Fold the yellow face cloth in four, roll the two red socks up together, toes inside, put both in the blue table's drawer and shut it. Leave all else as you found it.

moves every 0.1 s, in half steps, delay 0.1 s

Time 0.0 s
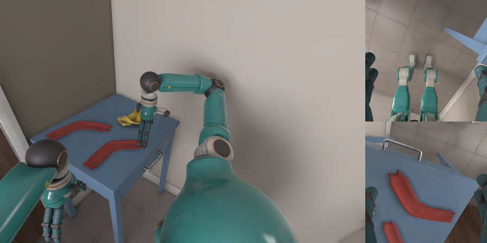C537 R484634400500600500490500401126t500425646i512574647m488574647e549591434 L440644318499600500510500599126t500575645i512426647m488426647e441597244

hold
B501500497
B504500487
B509499475
B514499462
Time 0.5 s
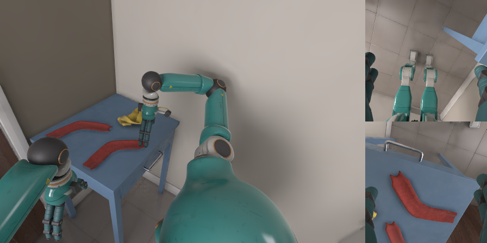C537 R486634403500600500486500401126t500425646i512574647m488574647e553591435 L440644322499600500514500599126t500575645i512426647m488426647e438597249

B518498451
B521498442
B523497434
B525497429
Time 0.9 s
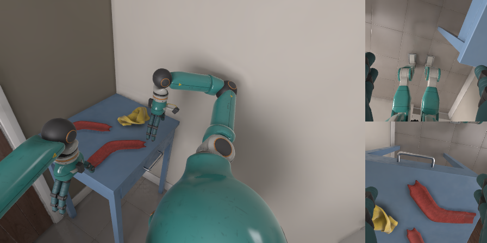C537 R495634412500600500472500404126t500425646i512574647m488574647e563591434 L437644339499600500528500596126t500575645i512426647m488426647e427597264

B526496425
B527496424
B526497425
B525497428
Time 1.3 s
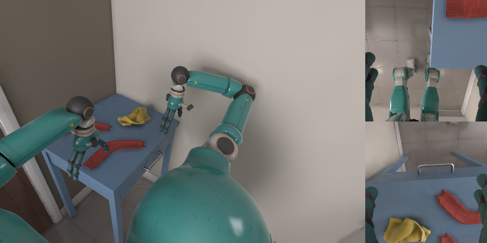C537 R511634425500600500451500413126t500425646i512574647m488574647e583591431 L439644367499600500549501587126t500575645i512426647m488426647e412597295

B523497433
B521497441
B518498450
B514499460
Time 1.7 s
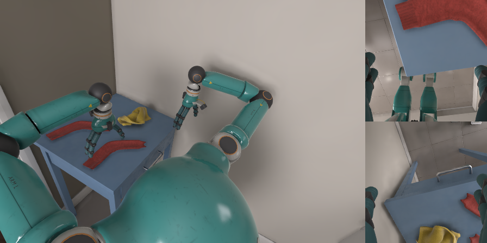C537 R529634433500600500434500425126t500425646i512574647m488574647e603591422 L446644391499600500566501575126t500575645i512426647m488426647e404597331

B509499472
B505499484
hold
hold
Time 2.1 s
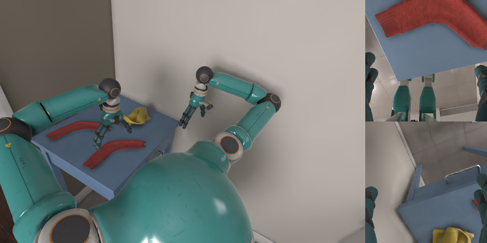C537 R535634434500600500429500429126t500425646i512574647m488574647e607591419 L449644397499600500571501571126t500575645i512426647m488426647e404597340

hold
hold
hold
R480506496498490525500t500503500i500497500m500497500 L496504499t500497500i500503500m500503500
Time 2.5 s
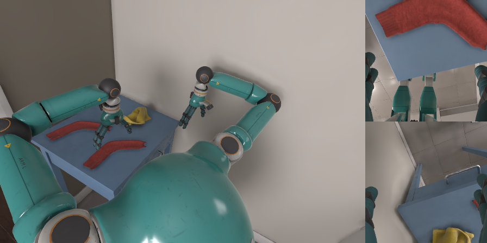C537 R534634434500600500430500429126t500425646i512574647m488574647e607591420 L449644397499600500570500571126t500575645i512426647m488426647e404597339

R459510489495478549500t500512500i500489500m500489500 L490506497t500488500i500512500m500512500
R446512485495474557500i500488500m500488500 L489508496t500488500i500512500m500512500
R438516484496474560500t500510499i500489499m500489499 L487508496t500490500i500511500m500511500
R431518485496474560500t500507499i500490499m500490499 L484510497t500493500i500511500m500511500
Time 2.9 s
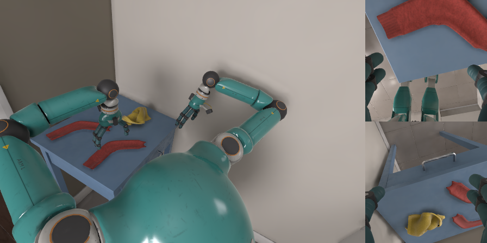C537 R522637431462592493449472419106t500437646i512561647m488561647e615597413 L447645396499600500570500571107t500563646i512439647m488439647e402598338

R428518483494474559500t500506500i500489500m500489500 L482512496t500494500i500511500m500511500
R424518482494474559500t500506500i500488500m500488500e508526496 L483512495t500494500i500511500m500511500
R421518483494474559500t500506500i500487500m500487500 L481514494t500494500i500511500m500511500
R423516486494476559500t500508500i500488500m500488500 L477516493t500493500i500511500m500511500
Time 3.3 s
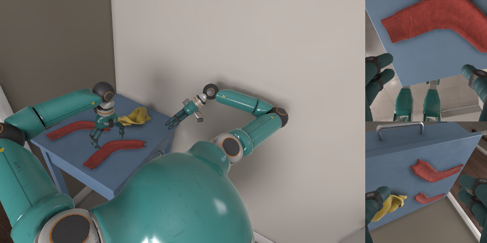C537 R505640427430567477483453414085t500445646i512547647m488547647e617603412 L443648395499600500570500571086t500555646i512452647m488452647e400599336

R426514489494478559500t500508500i500488500m500488500 L471518493500498500500t500492500i500511500m500511500
R426506489496490560500t500509500i500488500m500488500 L459528489500482500500t500491500i500512500m500512500
R427496492494504559500t500509500i500488500m500488500 L449536484500466500500t500491500i500512500m500512500
R433490492492512558500t500509500i500488500m500488500 L441542479500454500500t500491500i500512500m500512500
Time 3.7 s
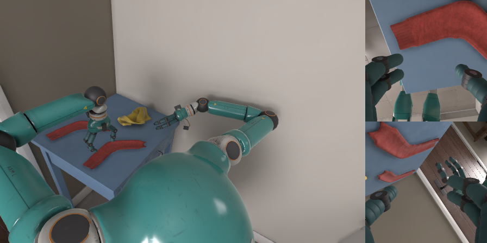C537 R489640424410530469511448415061t500455646i512533647m488533647e613616418 L434654393499600500561500579063t500545646i512466647m488466647e395603330

R444488493493514554500t500510500i500495500m500495500 L441540481501454498500t500491500i500506500m500506500
R465492491495508534500t500512500i500495500m500495500 L464526489501470498500t500489500i500506500m500506500
Rt500512500 L487508496t500488500
R500500500t500502500 Lt500498499i500502499m500502499
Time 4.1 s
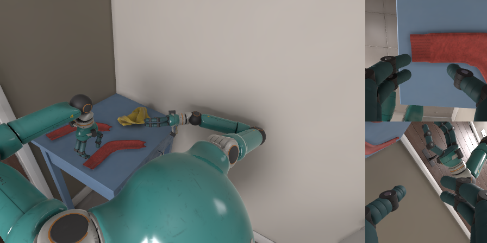C537 R481637423403505475519449416043t500466646i512526647m488526647e610635417 L426660390500600500541500591045t500535646i512473647m488473647e392606324

R502500501t500511497i500489497m500489497 Lt500492498i500508498m500508498
Rt500503500i500498500m500498500 Lt500495500i500501500m500501500
R497500501497502501500t500512497i500493498m500493498 Lt500491498i500505499m500505499
R495496503t500500501i500505501m500505501 Lt500499501i500498501m500498501
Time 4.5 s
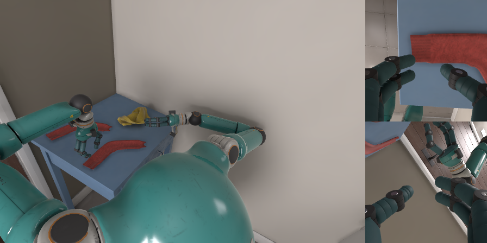C537 R481637424403504475519449416027t500475644i512520646m488520646e610635417 L426660390500600500541500591031t500526645i512478646m488478646e391606324

R492494506494502505500 Lt500500501
R486490510489504507500 Lt500501501
R480488517485506508500e488510511 Li500498500m500498500
R477488520481508507500e481508515
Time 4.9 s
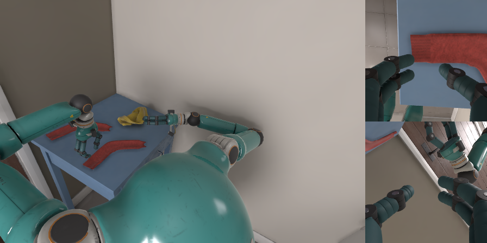C537 R479636425403499477519444419032t500475645i512524646m488524646e608638417 L426659390500600500541500591032t500526646i512476647m488476647e392606324

R472488521479508508500e479518514
R467488525475508511500e472524516
R462490528472510510500e467524519
R457492528468510507500e462524521
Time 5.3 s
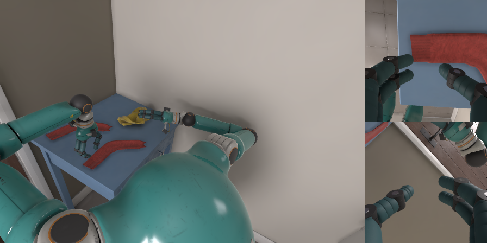C537 R472632431402490484519433429032t500475645i512524646m488524646e603641421 L426659390500600500541500591033t500526646i512475647m488475647e392606324

R451496529465510506500e457524524
R445500529463508503500e449522528
R438508524463506499500e444520531
R433516519462506494500e440516531
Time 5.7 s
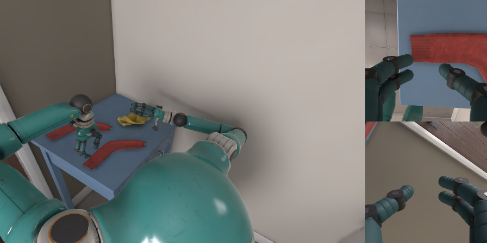C537 R461632437401484494517416448032t500475645i512524646m488524646e594646426 L426660390500600500541500591033t500526646i512475647m488475647e392606324

R429520513463506490500
R428524509466506483500
R429532507471508474500e434486538
R434538502475508465500e434478536
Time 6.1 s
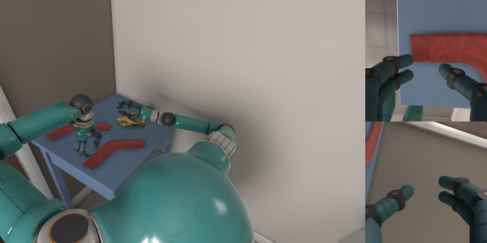C537 R445637440400493503506404471032t500475645i512524646m488524646e580648433 L426659390500600500541500591033t500526646i512475647m488475647e392606324

R442544492480506458500e436468536
R454548486482504452500e439460535
R468552482485502449500e442456532
R481552475489500448500
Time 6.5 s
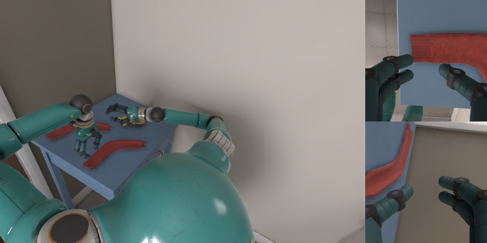C537 R433648439403526506474404487032t500475645i512524646m488524646e566642441 L426660390500600500541500591033t500526646i512475647m488475647e392606324

R495550471492498445500
R512546470495496444500e449440522
R526540472497494444500e452436518
R536534474499492445500e458442514
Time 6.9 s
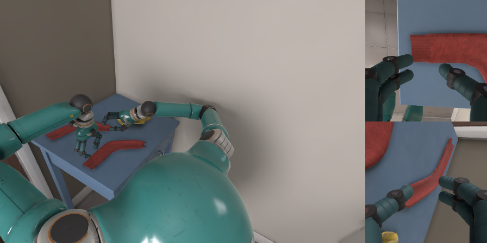C537 R434659433421562502438422490032t500475645i512524646m488524646e554632446 L426659390500600500541500591033t500526646i512475647m488475647e392606324

R545526477500492446500e459446510
R551516478502492448500e464446507
R556508482501492450500e469448505
R559500487502492454500e472450502
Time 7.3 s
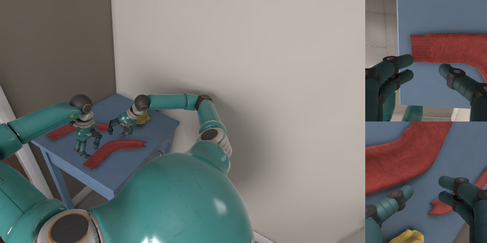C537 R445665428451587499414452486032t500475645i512524646m488524646e546619449 L426660390500600500541500591033t500526646i512475647m488475647e392606324

R558494489503492457500e477454501
R557490493502492461500e481458500
R552484495503494465500e484464499
R547482496503494470500e486468498
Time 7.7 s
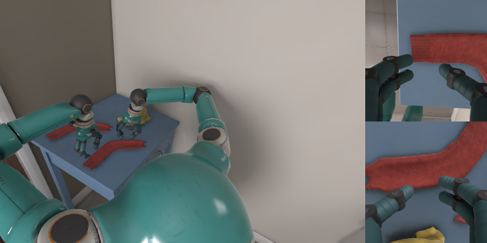C537 R458664426480598499404480480032t500475645i512524646m488524646e541609449 L426660390500600500541500591033t500526646i512475647m488475647e392606324

R539482496502494475500e492468498
R534488500500496479500e494478498
R525490502500498485500e494488498
R515494500501500492500e494494498
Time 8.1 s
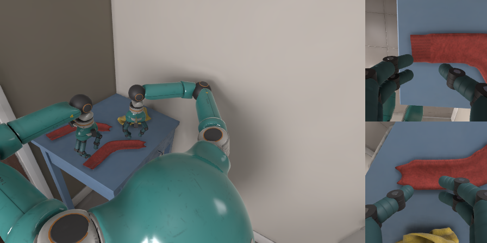C537 R467660425497600500403497477032t500475645i512524646m488524646e539603449 L426660390500600500541500591033t500526646i512475647m488475647e392606324

R506494500501500496500e498494499
Re498496499
hold
hold
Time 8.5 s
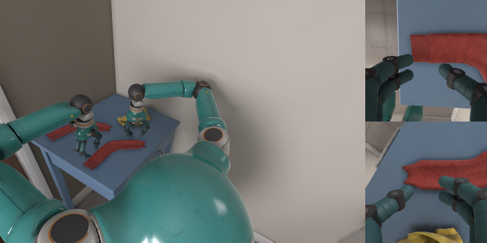C537 R469659425500600500403500477032t500475645i512524646m488524646e539602448 L426659390500600500541500591033t500526646i512475647m488475647e391606324

R500510500 L500508500
R501548504 L499546504
R503584509498498499500 L498582506
R503580509 L498580506
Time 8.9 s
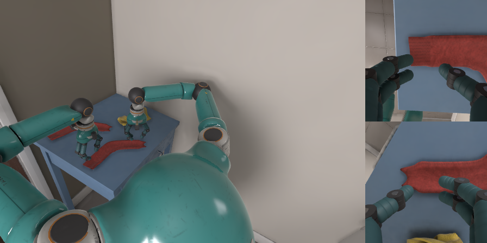C537 R469666426500600500403500476032t500475645i512524646m488524646e539604449 L426666390500600500541500591033t500526646i512475647m488475647e392608324

R503554505 L501554504500502500500
R502532501 L502532501
R500520500 L501520498
R502516501 L500512500
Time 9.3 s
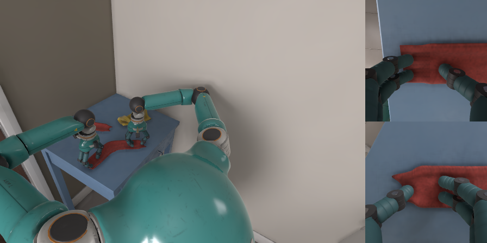C537 R469676427500600500403500476032t500474645i512524646m488524646e539610449 L426677391500600500542500591033t500526646i512475647m488475647e392615325

R502518501t500503500i500498501m500498501 L499512502t500497500i500503500m500503500
R500518500t500504499i500499500m500499500 Lt500492498i500505499m500505499
R498518499t500512497i500493499m500493499 L501510504t500484495i500511497m500511497
R496518499t500520493i500487496m500487496 L502510507t500479491i500516495m500516495
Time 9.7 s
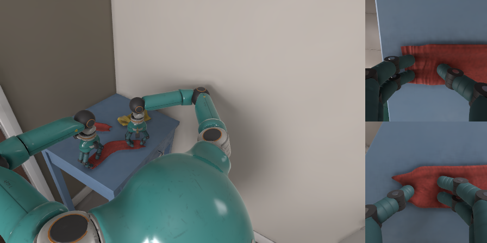C537 R468677427499600500403499476026t500478644i512521645m488521645e539610449 L426677391500600500542500591021t500518644i512480645m488480645e392616325

R496516499t500519493i500486496m500486496 L502508507t500483493i500514496m500514496
R498514499t500513495i500488497m500488497 L502504507t500489496i500510498m500510498
R500510500t500507498i500492499m500492499 L503502505t500493499i500507499m500507499
R500508500t500505499i500494500m500494500 L503502505t500493499i500507499m500507499
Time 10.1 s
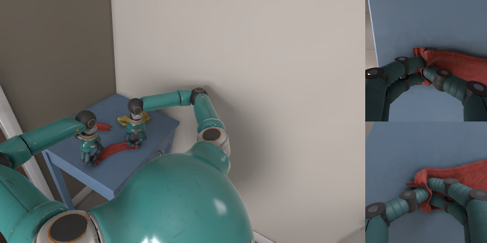C537 R467678426499600500403499476000t500495639i512508641m488509641e538611449 L426678392500600500542500591000t500505639i512492642m488491642e393616326

R498508499t500506499i500494500m500494500 L502502507t500492497i500507498m500508498
R496508499t500508497i500494499m500493499 L502502507t500491496i500509497m500509497
Ri500494499m500493499 L502504507
R498510499t500510496i500493498m500493498 Li500509497m500509497
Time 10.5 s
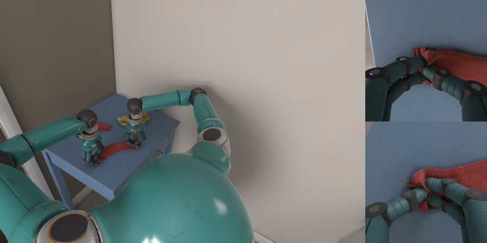C537 R466677426500600500403500476000t500494640i512506642m488507642e537611449 L427678394500600500542500591000t500504640i512492643m488492643e393616327

Lt500490496i500509497
Rm500493498 Lm500510497
Ri500493498 Li500510496
Rt500511495 Lt500489495m500511496
Li500511496
R497506501i500493497m500492497 L499502502
R492484504499500502500 L492480506501502503500t500488494m500512495
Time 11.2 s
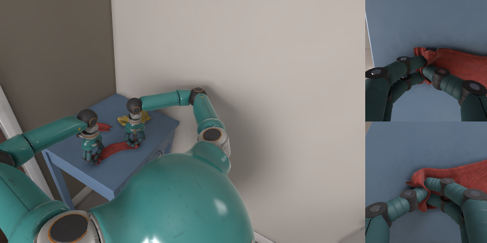C537 R466677426500600500403500476000t500494641i512506643m488506643e536611449 L427678394500600500542500591000t500504641i512492644m488492644e394616327

R485458508499502504500t500512495i500492497e496474499 L482454511505504504500i500512495
R479436512499504504500 L474436515507504504500
R474432515499504504500t500512494 L470434516505504504500m500512495
R465446518501506504500t500512494i500490496m500490496 L462448521507504504500
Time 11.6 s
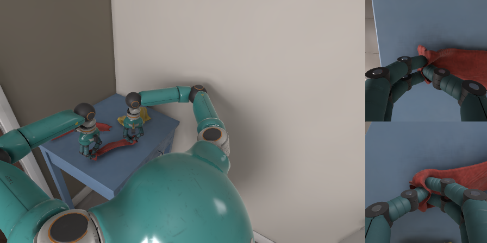C537 R463669428498600499403498477000t500495642i512507644m488507644e536607448 L424669396498600503544498590000t500504642i512493645m488493645e393611327

R457464524500506506500 L450464530510506507500
R442476530499508508500 L433476540512508508500t500487493
R432482537499510510500t500513494m500489496 L420482548514510509500
R427488540499510510500i500489496 L413488550516510509500
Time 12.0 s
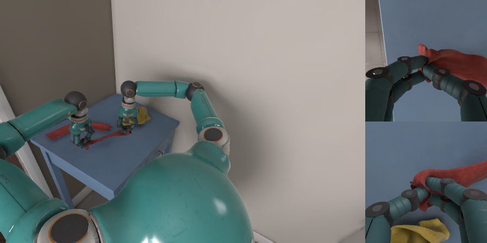C537 R452660434492600499402492483000t500495642i512506644m488507644e528605447 L410660404493599511549493587000t500504642i512493645m488493645e393606326

R426494542499508510500t500513493 L412492552515510511500m500512494
R427500540499508508500t500514493i500488495m500488495e450500484 L415500549513508511500
R430508536499508508500 L420506548512508508500
R432512537501506509500 L420510548510508507500
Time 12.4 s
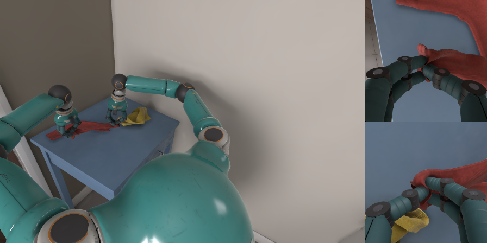C537 R437658441486599498402486489000t500495643i512506645m488507645e519606445 L394658414488597521555489583000t500504642i512493645m488493645e393607327

R432518537501506509500t500515492i500488494 L420512548510506507500
R435518534499506508500m500487494 L425514545512506508500
R442518532500506506500i500487494 L430514541512506508500
R452514527500508506500 L444512532512506508500i500512495
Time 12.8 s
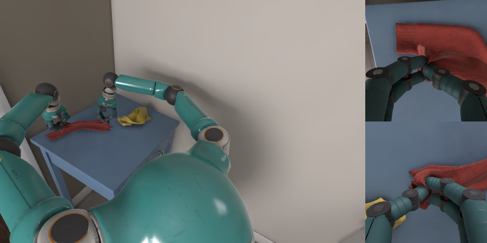C537 R422661449480598498402480493000t500495643i512507645m488507645e507609439 L376661424485594529560486579000t500504642i512493645m488493645e397609333

R464510520499508508500 L456510526510506507500
R480506510 L475506513506504506500
hold
R500500500502500501500
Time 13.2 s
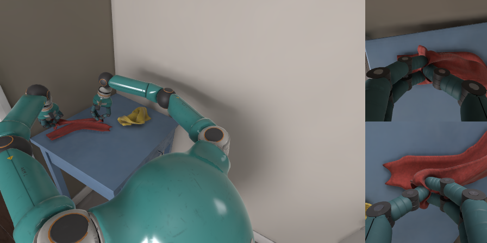C537 R414664454476597499403476498000t500495643i512507645m488507645e500611435 L367663429482592536564483575000t500504642i512493645m488493645e401611338

hold
hold
hold
hold
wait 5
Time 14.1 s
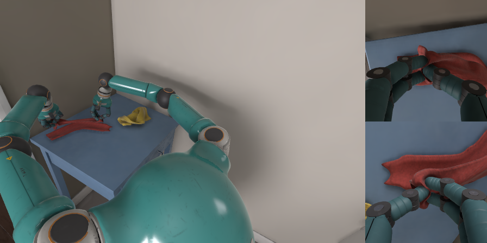C537 R414664454476597499403476498000t500495643i512507645m488507645e500611435 L367663429481591536564484575000t500504642i512493645m488493645e400611337

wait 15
R505512497 L502512501
R509526497 L502526501
R512534495 L503536499
R513536493500498500500 L503534497
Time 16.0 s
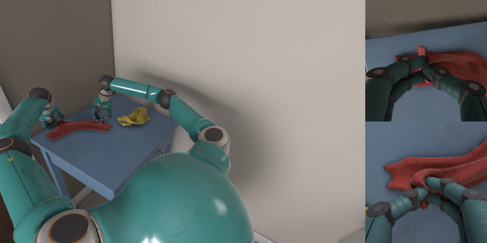C537 R415667453476597499403476498000t500495643i512507645m488507645e501612436 L367666429481591536564484575000t500504642i512493645m488493645e401613337

R511534491 L504534493
R509532490t500514492 L506532489
R506520494t500507496i500494497m500494497 L503520490t500494497i500506497m500506497
R505508497t500493500i500506500m500506500e507496504 L500508494t500507501i500494500m500495500
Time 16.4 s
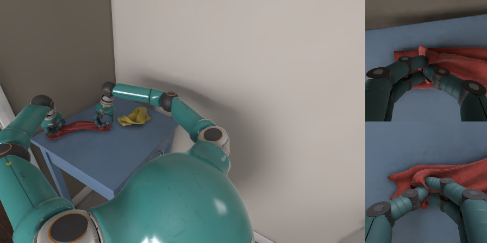C537 R417674451476597499403476497000t500495643i512507645m488507645e504616437 L368673428481591536564484575000t500505642i512493645m488493645e399617335

R504500499t500484503i500514502m500514502 L499500496t500517503i500486501m500487501
R506498502t500482503i500515502m500515502 L497498495t500519504i500485502m500485502
R504498501 Lm500489502
R504500499t500492501m500505500 L499498497t500505501i500495501m500495501
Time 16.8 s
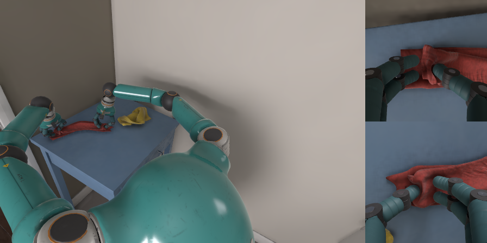C537 R418674451476597499403476497021t500481645i512519646m488519647e506616438 L368673427481591536564484575022t500520645i512481646m488481646e398617334

R504500499i500501500m500501500 L497498497
R506498502t500496501 L495496496
R506488502500500494500 L497488497495498503500
R506478500500500485500 L497476497489494507500
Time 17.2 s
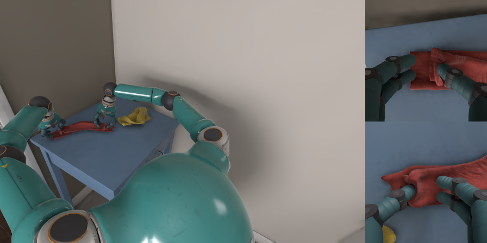C537 R420674451477597499403477497028t500476646i512522647m488522647e506615439 L367673426481592536564484575028t500523646i512478647m488479647e398617333

R504468499500500481500t500500501 L497470497486494510500
R504470499500500481500t500502500 L497472497486494510500
R503480499 L499482497491496508500
R500494500t500502499
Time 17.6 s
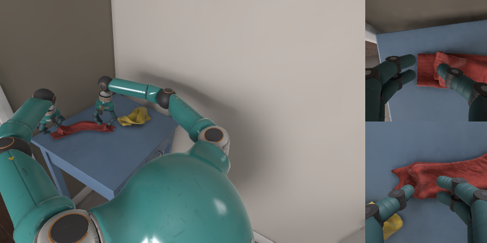C537 R421667451489599499401489497028t500476646i512522647m488522647e500611435 L366667425473593526561496579028t500523646i512478647m488478647e401612338

hold
L498500499
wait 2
R500466500t500498500i500501500m500501500 L500466500t500501500i500499500m500499500
R498436499501506498500t500496500i500504500m500504500 L501436498499496497500
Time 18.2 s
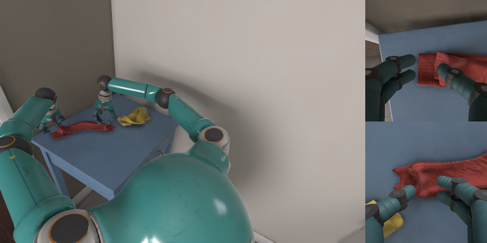C537 R421667451489599499401489497027t500477645i512522647m488522647e500611435 L366667425473593526561496579028t500523646i512478647m488478647e401612338

R493448489501528498500t500494500i500506500m500506500 L502448492494478492500
R483482474499550497500 L504484480486458485500i500499500m500499500
R470496457499562497500e467490477 L507500464483450482500
R458496441499566497500m500502500e458488466 L510498449483448482500
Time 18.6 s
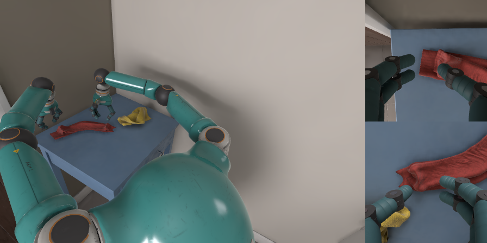C537 R419658449490600501402491516037t500472645i512526647m488526647e497606433 L367658422475595517547497588030t500524646i512477647m488478647e405606342

R451498424499564496500i500501500 L510498434483448482500
R448498419499564496500 L512500428483448482500
R449500421499566497500 L512502428481448481500
R450500425499566497500 L510500434481448481500
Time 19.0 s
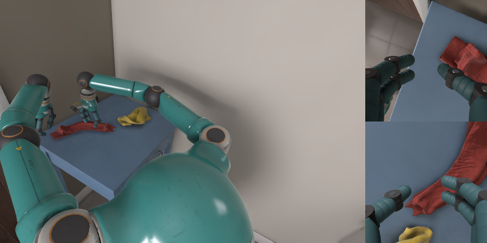C537 R408658431495600503425494565040t500471645i512528647m488528647e483605420 L370657407488599494505506600030t500524646i512477647m488477647e404605341

R459500437499564497500 L509500446483446482500
R470498450499560497500 L507500458484450484500
R483500476501538498500 L505502477488470490500
hold
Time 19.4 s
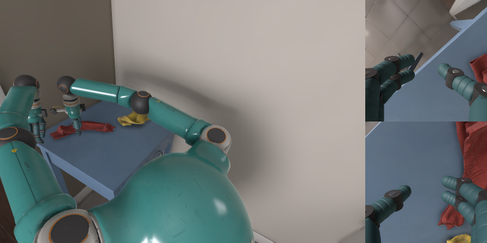C537 R400658420498600503458496590040t500471645i512528647m488528647e475605409 L372657396504598482473518594030t500524646i512477647m488477647e404605341

hold
R502500501
hold
hold
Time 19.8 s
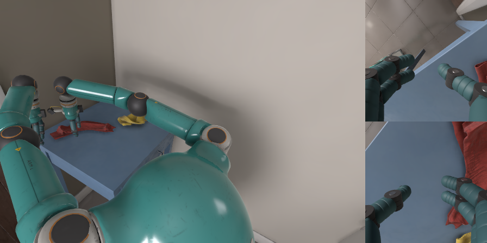C537 R400657419498600504463496593040t500471645i512528647m488528647e474605407 L372657395506598480469521593030t500524646i512477647m488477647e405605342

hold
B501498492
B504494479
L501500503 B507490464
